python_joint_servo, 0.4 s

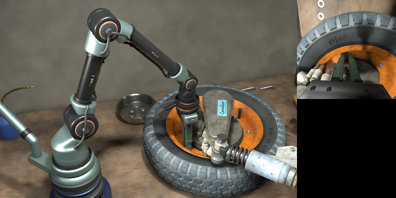R joints 31 16 125 40 10, 296 -175 88, 0 0 -100, 65 76 0, 12. Camera -546 -686 971, 64 49 -58, 58 -82 -6
arm.servo_j([0.535, 0.272, 2.175, 0.695, 0.174])
arm.gripper.move(0.012)

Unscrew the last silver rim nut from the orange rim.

arm.servo_j([0.532, 0.268, 2.175, 0.698, -0.314])
arm.gripper.move(0.007)
